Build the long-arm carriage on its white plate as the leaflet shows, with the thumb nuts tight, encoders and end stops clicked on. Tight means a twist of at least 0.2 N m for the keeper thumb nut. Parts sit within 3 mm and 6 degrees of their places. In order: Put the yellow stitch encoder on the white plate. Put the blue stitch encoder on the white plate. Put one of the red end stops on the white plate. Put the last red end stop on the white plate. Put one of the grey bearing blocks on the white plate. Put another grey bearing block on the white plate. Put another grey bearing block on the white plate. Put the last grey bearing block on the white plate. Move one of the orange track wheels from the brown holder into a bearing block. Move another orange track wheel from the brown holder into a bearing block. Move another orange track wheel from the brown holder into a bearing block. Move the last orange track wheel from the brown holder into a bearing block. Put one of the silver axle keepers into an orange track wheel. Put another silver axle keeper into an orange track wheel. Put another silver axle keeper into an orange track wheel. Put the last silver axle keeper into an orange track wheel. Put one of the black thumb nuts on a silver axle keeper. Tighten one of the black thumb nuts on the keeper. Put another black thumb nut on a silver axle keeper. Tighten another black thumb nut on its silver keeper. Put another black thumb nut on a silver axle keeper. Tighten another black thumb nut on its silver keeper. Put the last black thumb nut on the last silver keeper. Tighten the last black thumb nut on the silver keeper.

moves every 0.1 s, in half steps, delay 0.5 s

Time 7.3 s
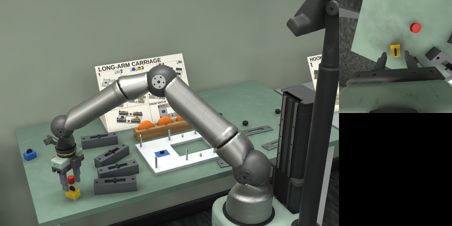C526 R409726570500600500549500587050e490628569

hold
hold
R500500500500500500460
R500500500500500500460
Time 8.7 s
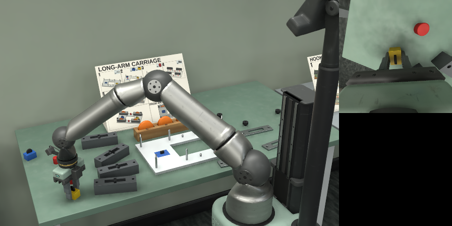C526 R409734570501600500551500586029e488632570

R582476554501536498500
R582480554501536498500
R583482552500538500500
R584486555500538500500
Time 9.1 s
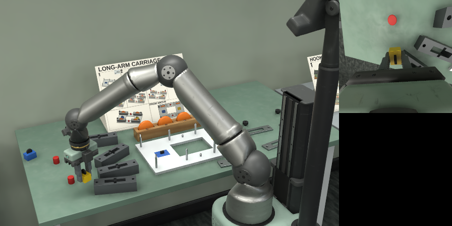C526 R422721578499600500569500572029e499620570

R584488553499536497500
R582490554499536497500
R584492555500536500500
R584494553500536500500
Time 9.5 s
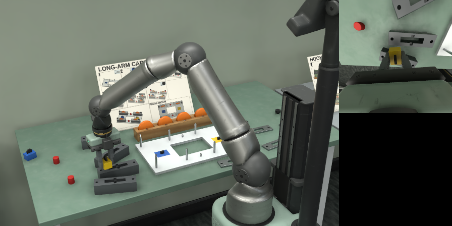C526 R440716590500600500587500549029e513610570

R584494555501536498500
R584496555501536498500
R584498553500538500500
R584500555500538500500
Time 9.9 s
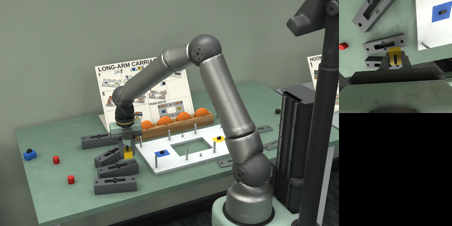C526 R459713602500600500598500522029e524604568

R584502555500536500500
R584502555500536500500
R584502553501536498500
R584504553501536498500
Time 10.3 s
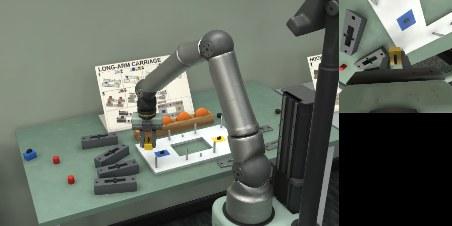C526 R478712614500600500600500494029e533601567

R582506554500536500500
R584508555500536500500
R584512555500536500500
R583514552500538500500
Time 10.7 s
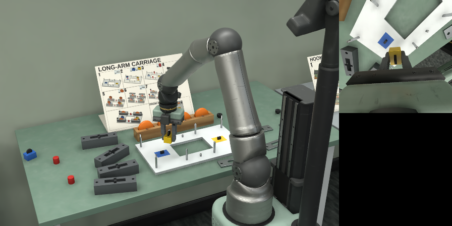C526 R496713627499600500594500465029e539599568

R583516552501538498500
R583518552501536498500
R580524553500536500500
R577532550500536500500e521524549
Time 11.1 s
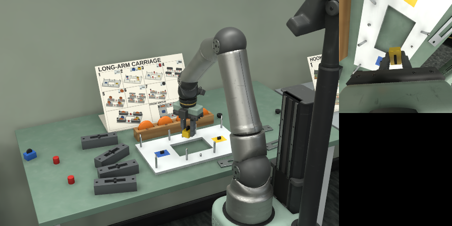C526 R515714639499600500580500441029e542600572

R562538540500530500500
R543536528500524500500
R520522514501514498500
R507506505
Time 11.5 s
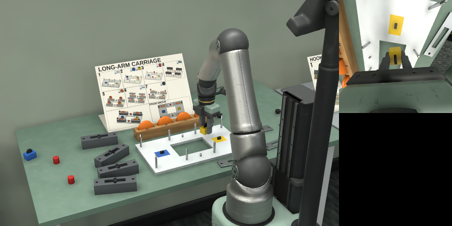C526 R534718651500600500560500420029e545603579

hold
hold
R501506498
R501510498
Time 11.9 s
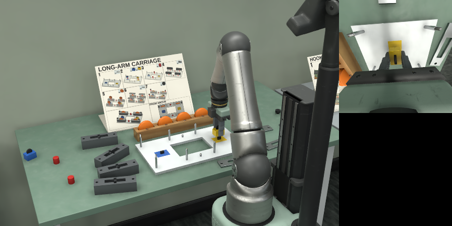C526 R546726659500600499541499409029e549609589

R500514500
R500516500
R500514500
R500508500
hold
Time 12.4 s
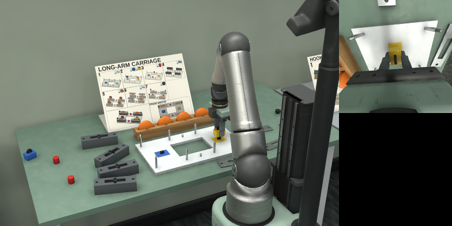C526 R546727659500600500541499409029e549609590

hold
hold
R500508500
R500516500
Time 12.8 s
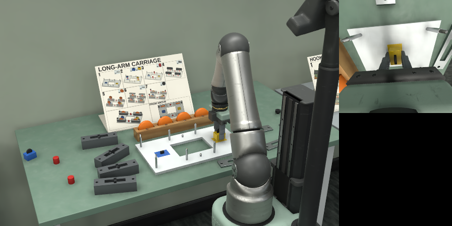C526 R546730659500600499541499409029e548611592

R500512500
R500508500
hold
hold
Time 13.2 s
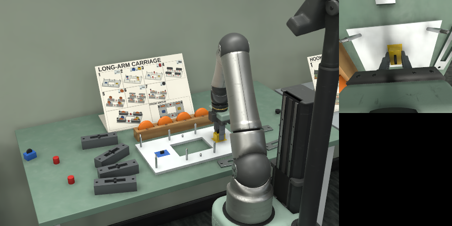C526 R546730659500600500541500409029e548611592

R500502500
R500498500
R500496500
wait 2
R500496500500500500515
hold
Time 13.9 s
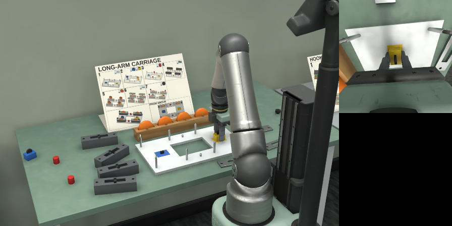C526 R546732659500600500541500409029e548611593

hold
hold
R500482500
R500448500
R482432497501494503500
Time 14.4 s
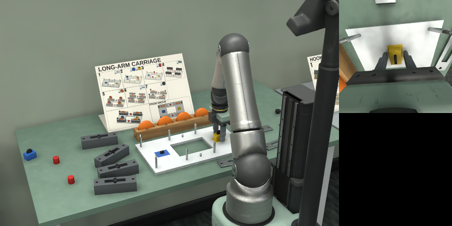C526 R546731659500600500541500409044e548611593

R446442494506484507500
R418458491510476508500
R403470490512472509500
R397480489512470509518
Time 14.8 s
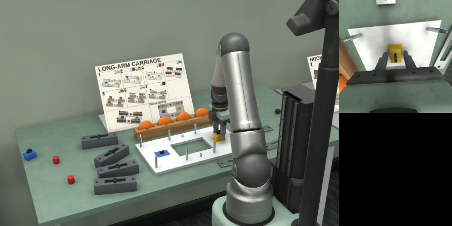C526 R546728659500600500541500409044e548610592

R393486488512470507500
R391486487514470508500
R393488488516470508500
R393490488516470508500
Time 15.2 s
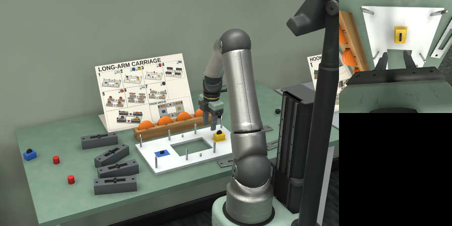C526 R533716657495600505553507415044e548605583

R391492487515470506500
R393492488516472504500
R395494488517472505500
R393494488519472506500
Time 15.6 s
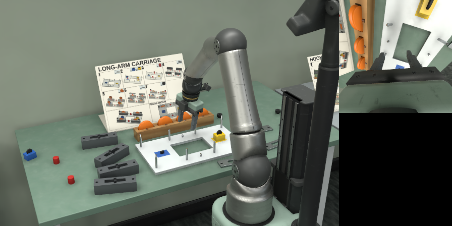C526 R509712654487598513570518431062e544603578

R393494488519472506500
R391494487518472503500
R393496488518472503500
R393496488521472502500
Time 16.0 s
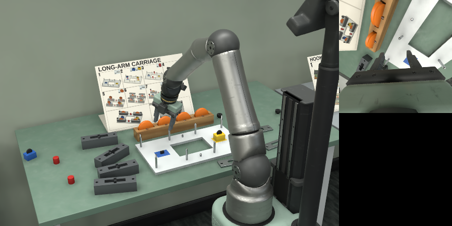C526 R485711651479596521583529452062e538603577

R393498488521474502500
R391498487521474502500
R395498488523474501500
R393498488523474501500
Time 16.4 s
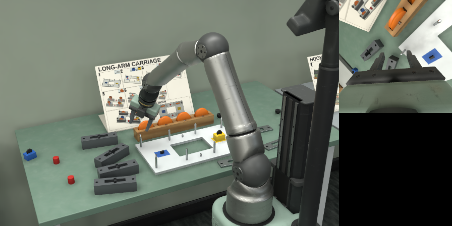C526 R460709649471591529590536476062e530605577

R393500488524476499500
R395502488524476499500
R394502486524476499500
R395504488524476499500
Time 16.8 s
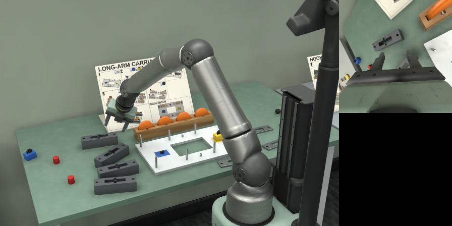C526 R436709646463586536592539501062e519610576

R393504488525478497500
R393506488527478496500
R394508486527478496500
R395508488527480498500
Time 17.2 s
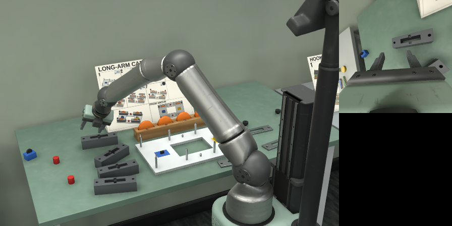C526 R412709643456579543590535526062e505617573

R395512488527480496500
R397518487527480496500
R399522490527482496500
R412528493526484495500
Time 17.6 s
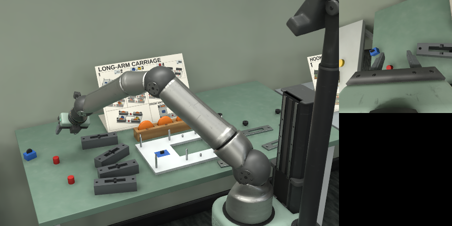C526 R388710639450571550584525548062e490629569

R434534493521486495500
R460526497513492499500
R485514500506496500500
hold
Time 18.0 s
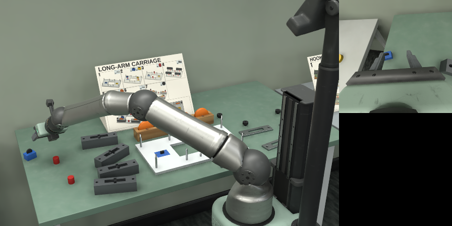C526 R365713636445562555576511564062e477647567

hold
hold
hold
hold
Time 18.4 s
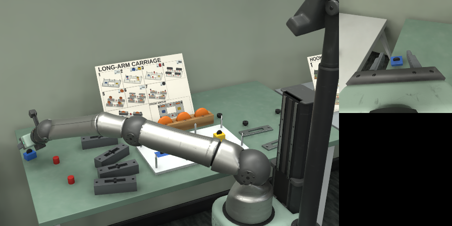C526 R352719635442557558571500571062e469670567

R501500503
hold
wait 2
R500520500
R498542499500498500500
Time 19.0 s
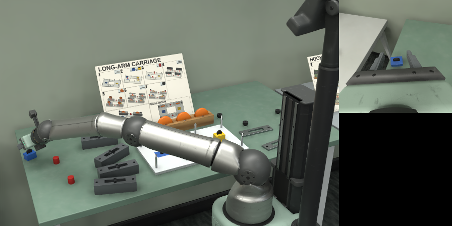C526 R352719635441556558570500571062e469671567

R498550499
R500544500
R501536498
R500524500
R500512500
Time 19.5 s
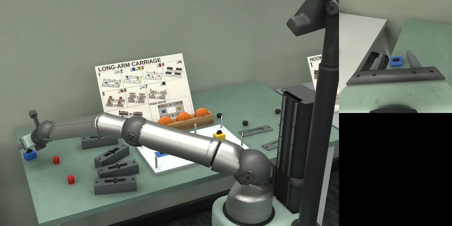C526 R352721635441556558570500571062e469671568

R500508500
hold
hold
R500500500500498500460
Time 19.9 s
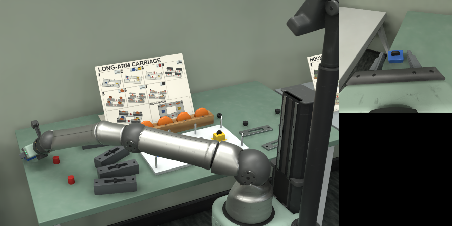C526 R352731635441556558570500572062e468677567

R500500500500498500460
R501500503500500500460
R500500500500500500490
R500500500500500500490
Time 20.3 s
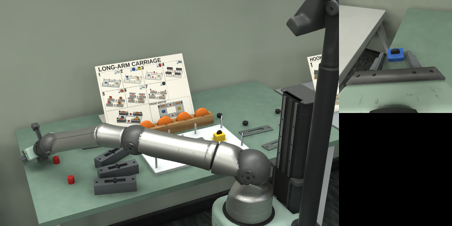C526 R352733635440556558569500572062e468679567

R500500500500500500490
hold
hold
hold
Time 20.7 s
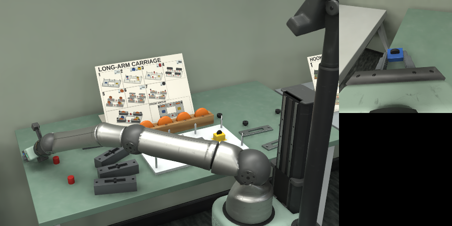C526 R352733635440556557569500572041e468678568

hold
R513474490
R530452479
R553452469
R569474463501502498500
R578480456
R580488454
R584496456
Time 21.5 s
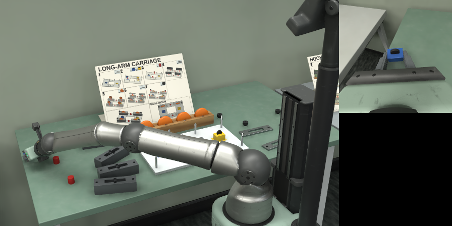C526 R353731634440556557569500572041e468673566

R583500453500504500500
R581510453e511490401
R576520455e511500412
R560530468e503518428
